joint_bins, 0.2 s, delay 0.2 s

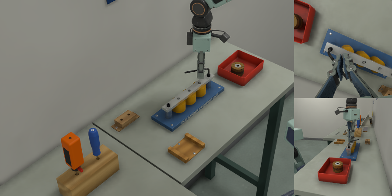R joints -16 34 15 96 -10 52 -23, 490 232 106, -1 -1 -100, -85 53 0, 4. Torso joints 384. Base. Camera -704 1002 1199, 69 -32 -65, -45 -89 -4

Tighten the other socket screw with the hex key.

125 130 128 119 128 136 130 13 128 128 128 128
